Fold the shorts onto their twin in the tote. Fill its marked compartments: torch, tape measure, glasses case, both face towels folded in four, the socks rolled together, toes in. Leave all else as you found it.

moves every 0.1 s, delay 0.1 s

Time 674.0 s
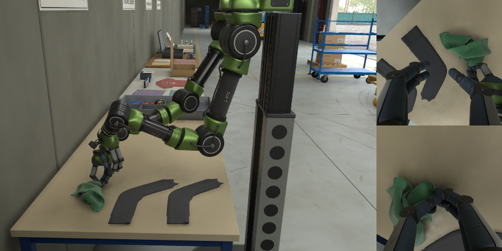C519 R407684574489599491574515566000t500498642i512499646m488500644e498606633 L427648540501600500425500566036t500527645i512474647m488474646e520621545

Ri500480488
hold
Rt500520487
R502497502501500498500t500510493i500491493m500494495
R503493504502500497500t500489502i500512500m500513501
R504489505503499496500t500475504i500521501m500519502
R504486506504499496500t500472504i500528501m500524502
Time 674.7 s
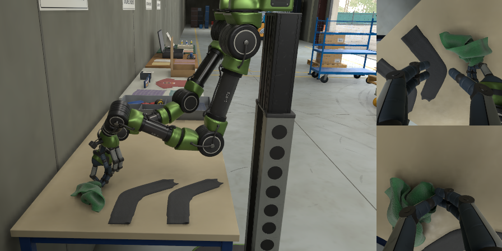C519 R407684575490599492574513566000t500497641i512501645m488503644e498606633 L427648540501600500425500566036t500527645i512474647m488474646e520621545

R504486506504498496500t500481502i500521501m500519501
R504488506505498496500i500511501m500511501
R504490505504499496500t500498500
R504492505504499496500i500501500
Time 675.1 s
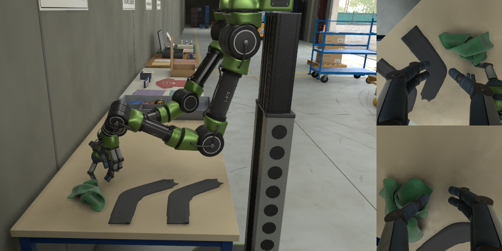C519 R409680576495600496574507567039t500471645i512527646m488526646e498606633 L427648540501600500425500566036t500527645i512474647m488474646e520621545

R504494504503499496500m500501500
hold
R502497502
R501498502501500499500
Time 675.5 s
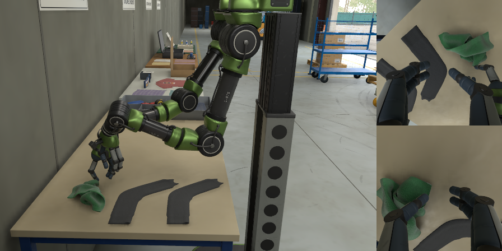C519 R410678577499600499573501568040t500471645i512528646m488528647e497605632 L427648540501600500425500566036t500527645i512474647m488474646e520621545

hold
R501499501
hold
hold
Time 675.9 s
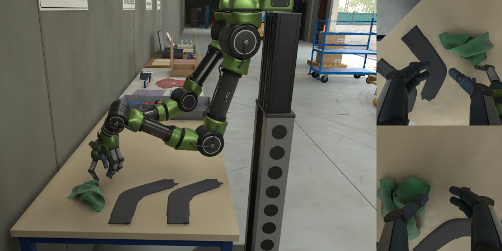C519 R410678578500600500573499568040t500471645i512528646m488528647e496605632 L427648540501600500425500566036t500527645i512474647m488474646e520621545

hold
R502497504 L500502500500499500500t500502500i500498500m500498500
R503494508 L500504499500497500500
R504490514499500501500 L499508498500495500500
R505487519 L498511497500493501500
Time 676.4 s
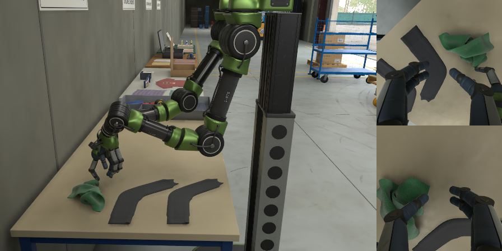C519 R410677579500600500573500568040t500471645i512528646m488528647e497605633 L427649539501600500423500564039t500529645i512472647m488472646e520621545

R507484525499499501500 L496516495500491501500
R507481529499499501500 L495519494500489501500
R508479532499499501500 L495521493500488501500
R508478532499500501500 L495522493500488501500
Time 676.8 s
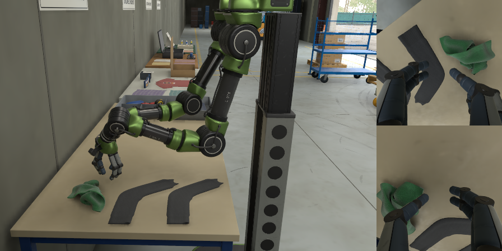C519 R412672586499600499572502569041t500471645i512528646m488528647e502610638 L425654538500600501417500556040t500529645i512472647m488472646e521621545

R508478533499500501500 L495522493500488501500
R508478532499500501500 L494522493500488501500
R509478532499500501500 L494522493500488501500
R509478532499499501500 L494522493500488501500
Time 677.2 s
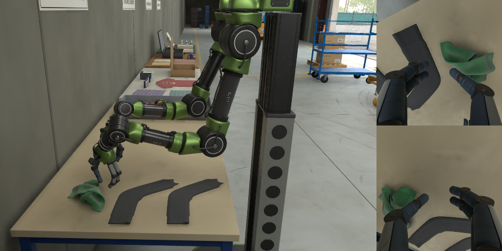C519 R415665597497600498572504569041t500471645i512528646m488528647e508615644 L423662535499600501410499544040t500529645i512472647m488472646e523622546

R509478533499499501500 L495522493500487502500
R508479532499499501500 L495521493499487502500
R507481529499500501500 L496519494499489501500
R507484525 L496516495500491501500
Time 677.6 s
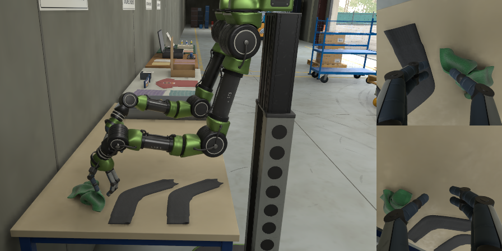C519 R418658607496600496571506570041t500471645i512528646m488528647e513617649 L421669533498600501405498531040t500529645i512472647m488472646e523622546

R505487520499500501500 L497513496500493501500
R504490515 L498510497500494501500
R503494509 L499505498
R502496504
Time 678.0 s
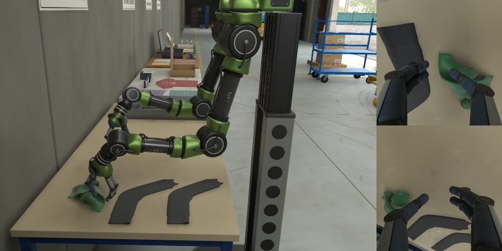C519 R420654613495600495571507570041t500471645i512528646m488528647e516619652 L420673531497600501403497523040t500529645i512472647m488472646e523622546

hold
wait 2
L501502501
L500505501
L500510501
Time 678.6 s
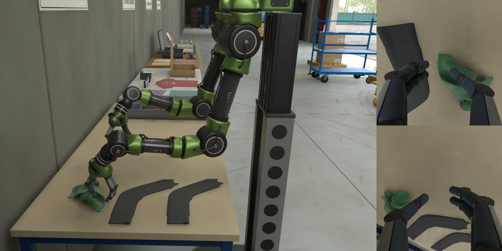C519 R420653614495600495571507570041t500471645i512528646m488528647e516619652 L419674531497600500402497522040t500529645i512472647m488472646e523622546

L499514501
L500516501
L500517501
L500516501
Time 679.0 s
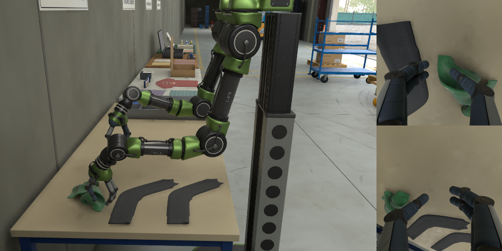C519 R420653614495600495571507570041t500471645i512528646m488528647e516619652 L419678532497600501402497522040t500529645i512472647m488472646e523622546

L500514501
L501511501
L501508500
L501506500
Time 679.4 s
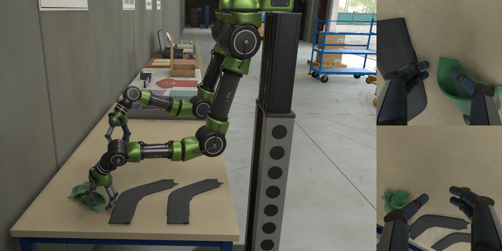C519 R420653614495600495571507570041t500471645i512528646m488528647e516619652 L419683532497600500403497522040t500529645i512472647m488472646e522621546

L501504500
hold
hold
L500502501t500497501i500504500m500503501
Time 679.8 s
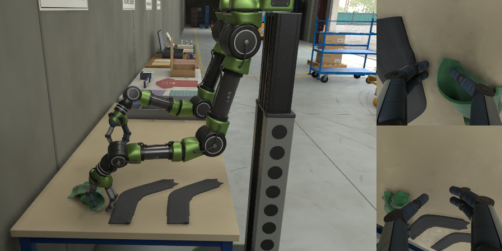C519 R420653614495600495571507570041t500471645i512528646m488528647e516619652 L419684532496600501403496522040t500529645i512472647m488472646e522621546

L499502501500500500500t500496500i500505500m500504500
L498503501t500496500i500505500m500505500
L498503501t500495500i500505500m500505500
L498502501500500500500i500505500m500505500
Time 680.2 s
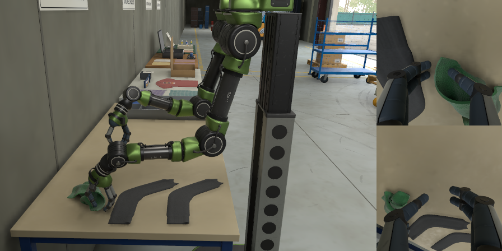C519 R420653614495600495571507570041t500471645i512528646m488528647e516619652 L418684532495600501403495522031t500525645i512477647m488476646e522621546

L498502501t500496501i500505500m500505500
L499503501500500500500t500496501i500505500m500505500
L498503501500500500500t500496500i500505500m500505500
L499503501t500496500i500505500m500505500
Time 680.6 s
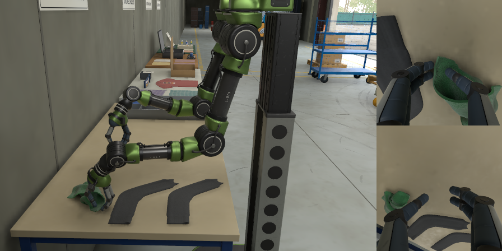C519 R420653614495600495571507570041t500471645i512528646m488528647e516619652 L416684532495600501403495522020t500520645i512483647m488482647e521621546

L498503501500500500500t500496500i500505500m500505500
L499502501501500501500t500496501i500505500m500505500
L498502501t500497501i500505500m500505500
L499502501t500496501i500505500m500505500
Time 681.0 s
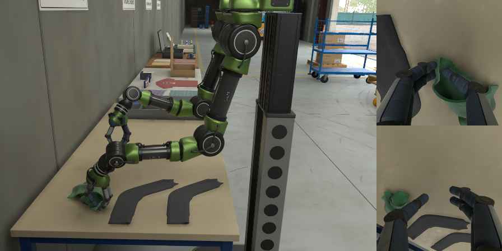C519 R420653614495600495571507570041t500471645i512528646m488528647e516619652 L415684532493600501403493522010t500514645i512488647m488487647e520621545

L499503501500500500500t500496500i500505500m500505500
Lt500495500i500506500m500505500
Lt500495500i500507499m500506499
L501503500t500501500i500508499m500506499
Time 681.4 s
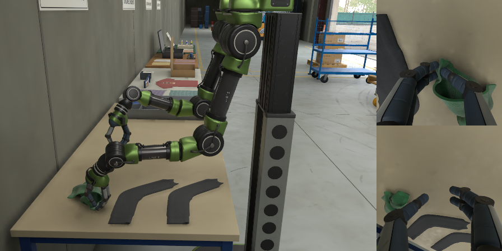C519 R420653614495600495571507570041t500471645i512528646m488528647e516619652 L414684533492600501403492522002t500511645i512491648m488492647e520621545

Li500504498m500507499
hold
Lt500494498i500508497m500505498
Lt500483492i500516493m500512493
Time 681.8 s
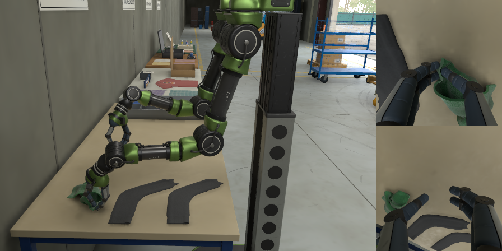C519 R420653614495600495571507570041t500471645i512528646m488528647e516619652 L414684533492600501403492522001t500512645i512493648m488495647e520621545

Lt500474486i500524488m500520488
Lt500472484i500525486m500522487
Lm500521488
hold
R501499502 L502500501
R501498503 L502496501500501500500
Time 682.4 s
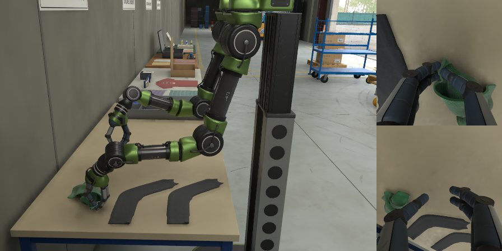C519 R420653614495600495571507570041t500471645i512528646m488528647e516619652 L414684533492600501403492522000t500510644i512495647m488496646e520621545

R501497506 L502491501500502500500
R501495509500501500500 L501484501501503500500
R502494513 L500477501501503501500
R502492515499501501500 L499471502501504501500
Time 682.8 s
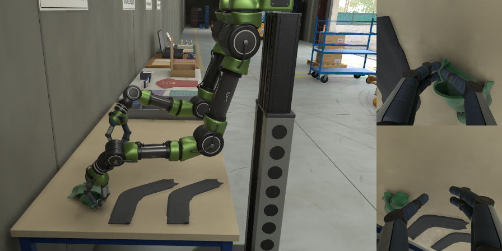C519 R420652616495600495572507569041t500471645i512528646m488528647e516619653 L414681533493600502403492524000t500510644i512495647m488496646e520621545

R502492517499501501500 L498468504501504501500
R502492517499502501500 L498467505501505501500
R502492518 L498467506501505501500
R502492518 L498467506501505501500
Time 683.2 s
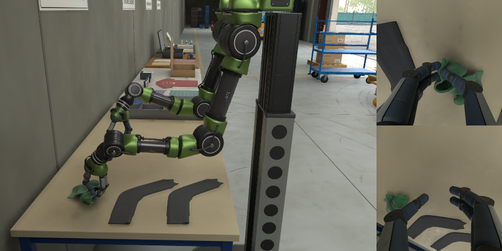C519 R420650621494600494573508568041t500471645i512528646m488528647e518620654 L413671534491600504405491528000t500510644i512495647m488496646e520621545

R501492518499501501500 L498467506501505501500
R501492519499502501500 L497467507501505501500
R502492519 L497467508501505501500
R502492520499502501500 L497467510502506501500
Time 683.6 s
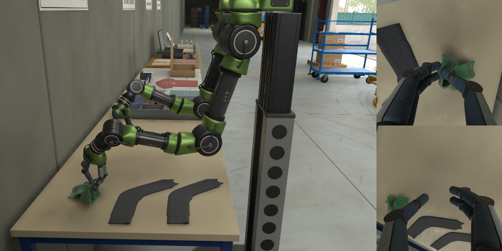C519 R421647627493600494574510567041t500471645i512528646m488528647e519620656 L412661536490599505406489534000t500510644i512495647m488496646e518620545

R503492523 L496464512502506501500
R502490527498501501500 L495460516502507501500
R502489530498501500500 L494456520502507501500
R502489531498501500500 L494456524502507501500
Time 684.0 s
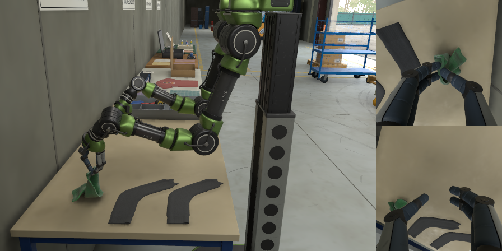C519 R422645634492599492575511566041t500471645i512528646m488528647e520621658 L411649540490599508409487540000t500510644i512495647m488496646e515619545

R502490530498501500500 L494456527502507502500
R503490529 L494458529501507502500
R502490528498501501500 L494460531501507502500
R503490527 L493462534502507501500
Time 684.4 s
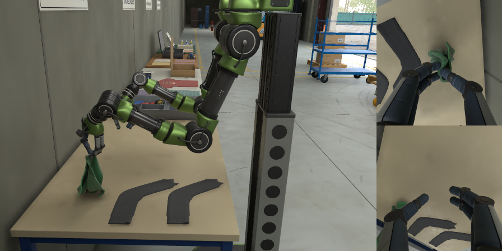C519 R422641644491599490575513565041t500471645i512528646m488528647e521621660 L409635549489599510413485547000t500510644i512495647m488496646e510618545

R502492526498501500500 L494464536502506501500
R502492526498500500500 L493465538502506501500
R502492525498500500500 L493468539502506501500
R502492524 L493469540502506501500
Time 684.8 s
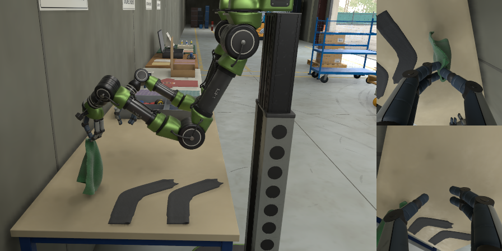C519 R423639652491599488576515564041t500471645i512528646m488528647e521621663 L407623561488598513417483553000t500509644i512496647m488496646e504615548

R502493523498501500500 L493471541502506502500
R502493522 L494472542501506502500
R503494522498501500500 L494474543501506502500
R503494521 L494475544502506501500
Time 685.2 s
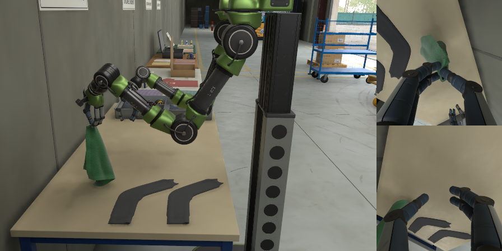C519 R424637660491599486576516563041t500471645i512528646m488528647e520621665 L405614575488598515421481558000t500509644i512496647m488496646e498612552

R502495520498500501500 L493477545502505501500
R502495519 L494479546502505501500
R502495519 L494481547502505501500
R502495519499501500500 L494482547502505501500
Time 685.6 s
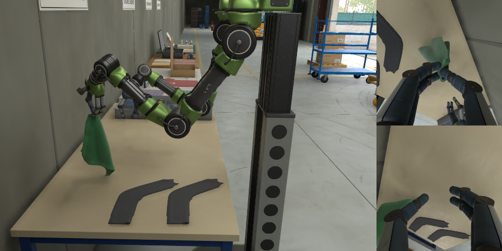C519 R425635666490598484576518562041t500471645i512528646m488528647e520620667 L403607590488598518424480562000t500509644i512496647m488496646e492608558

R503496518498501500500 L493483547501505501500
R503496517 L493484547501505502500
R502496515 L494486544501505502500
R501497514499500500500 L495488539
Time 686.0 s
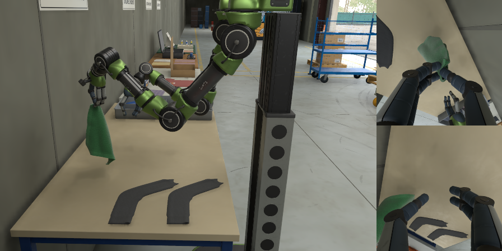C519 R425634672490598482577520561041t500471645i512528646m488528647e519620669 L401602606488597519428478566000t500509644i512496647m488497646e488604565

R501497510 L497491531501503501500
R502498508 L498493524
L499496515501502501500
L500497507
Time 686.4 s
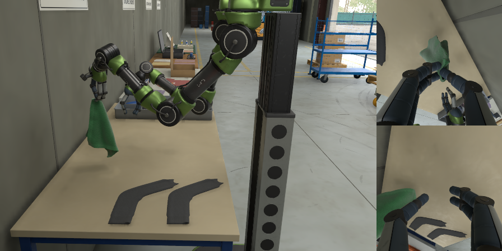C519 R426633676490598481576520561041t500471645i512528646m488528647e519620671 L400599616488597520431477568000t500509644i512496647m488497646e485601570

hold
hold
hold
hold
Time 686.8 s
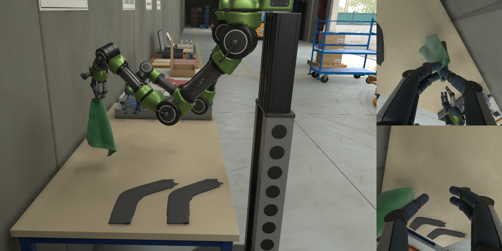C519 R426633676490598481576520561041t500471645i512528646m488528647e519620671 L400599617487597521431476569000t500509644i512496647m488497646e485600571

hold
R501499498 L502499497
hold
hold
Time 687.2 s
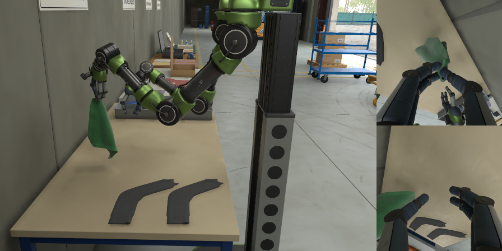C519 R426633676490598481576520561041t500471645i512528646m488528647e519620671 L400599617487597521431476569000t500509644i512496647m488497646e485600571

hold
hold
hold
B500496500
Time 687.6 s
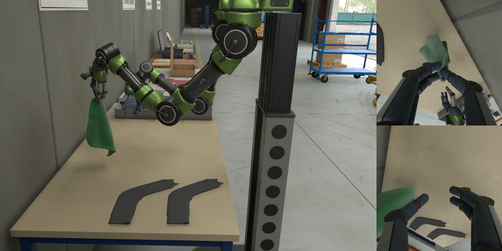C519 R426633676490598481576520561041t500471645i512528646m488528647e519620671 L400599617487597521431476569000t500509644i512496647m488497646e485600571

B500485500
B500471500
B500458501
B499449501
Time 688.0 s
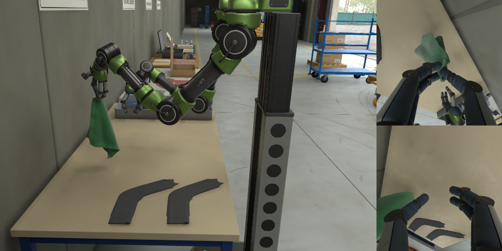C519 R426633682490598482576519561041t500471645i512528646m488528647e519620676 L400599622487597522431476569000t500509644i512496647m488497646e485600576

B499444501
B499444500
B500450500
B500460501
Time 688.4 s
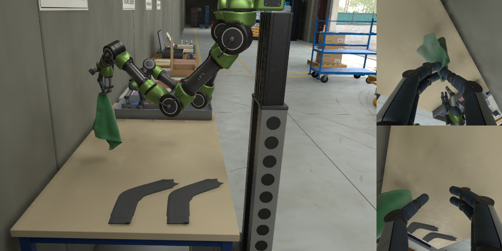C519 R426633707490598481576520561041t500471645i512528646m488528647e519620698 L401599648487597521431476569000t500509644i512496647m488497646e486600598

R501498494 B500474501
B500488500
hold
hold
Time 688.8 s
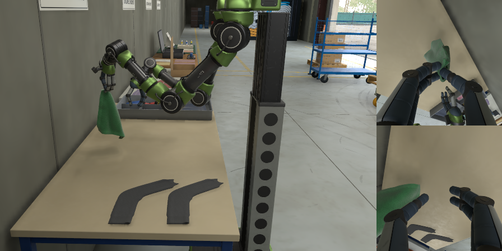C519 R426633716490598481576520561041t500471645i512528646m488528647e519620710 L401599657487597521431476569000t500509644i512496647m488497646e486601610

hold
hold
hold
hold
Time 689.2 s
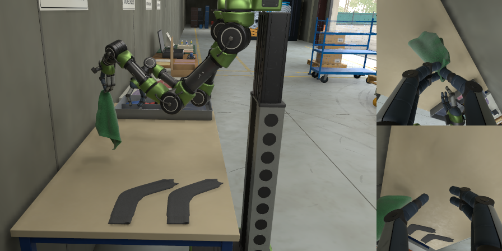C519 R426633714490598481576520562041t500471645i512528646m488528647e519620710 L401599655487597521431476569000t500509644i512496647m488497646e486600610

hold
hold
hold
hold
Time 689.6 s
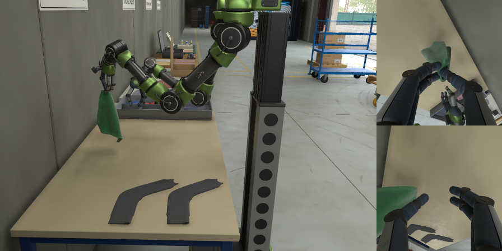C519 R426633715490598481576520561041t500471645i512528646m488528647e519620710 L401599656487597521431476569000t500509644i512496647m488497646e486600610

hold
hold
hold
hold
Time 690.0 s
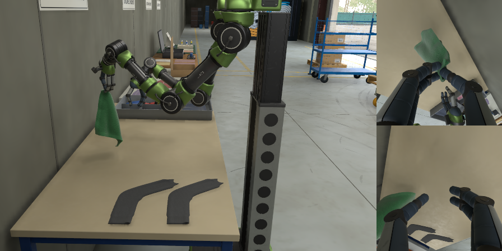C519 R426633715490598481576520561041t500471645i512528646m488528647e519620710 L401599656487597521431476569000t500509644i512496647m488497646e486600610

hold
hold
hold
hold
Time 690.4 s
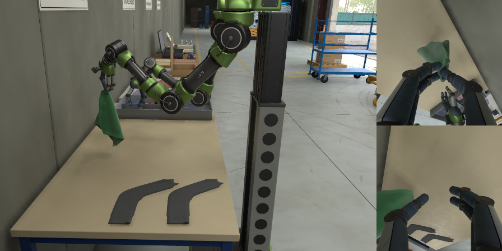C519 R426633715490598481576520561041t500471645i512528646m488528647e519620710 L401599656487597521431476569000t500509644i512496647m488497646e486600610

hold
hold
hold
hold
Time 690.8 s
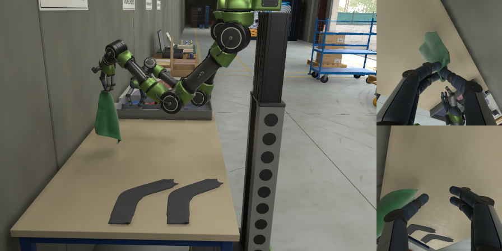C519 R426633715490598481576520561041t500471645i512528646m488528647e519620710 L401599656487597521431476569000t500509644i512496647m488497646e486600610

hold
hold
hold
hold
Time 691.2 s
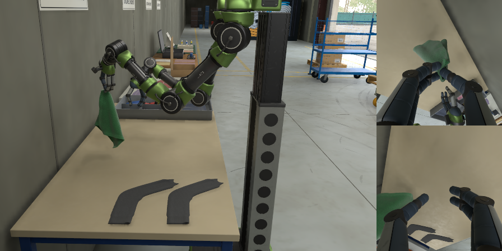C519 R426633715490598481576520561041t500471645i512528646m488528647e519620710 L401599656487597521431476569000t500509644i512496647m488497646e486600610

hold
hold
hold
hold
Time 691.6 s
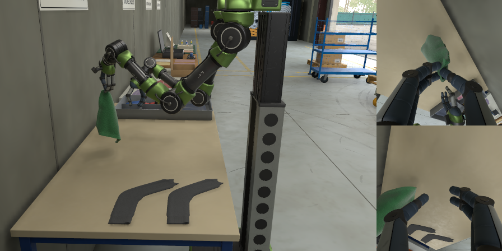C519 R426633715490598481576520561041t500471645i512528646m488528647e519620710 L401599656487597521431476569000t500509644i512496647m488497646e486600610

hold
hold
hold
hold
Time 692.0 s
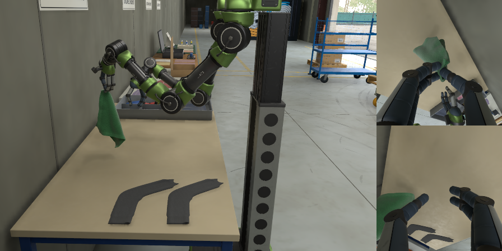C519 R426633715490598481576520561041t500471645i512528646m488528647e519620710 L401599656487597521431476569000t500509644i512496647m488497646e486600610

hold
hold
hold
hold
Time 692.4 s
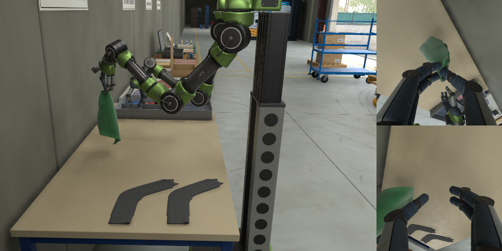C519 R426633715490598481576520561041t500471645i512528646m488528647e519620710 L401599656487597521431476569000t500509644i512496647m488497646e486600610

hold
hold
hold
hold
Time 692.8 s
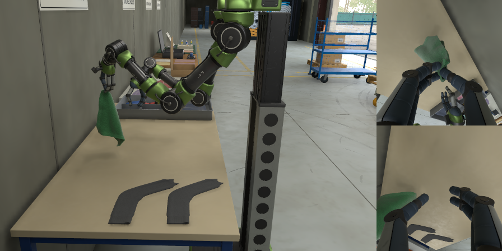C519 R426633715490598481576520561041t500471645i512528646m488528647e519620710 L401599656487597521431476569000t500509644i512496647m488497646e486600610

hold
hold
hold
hold
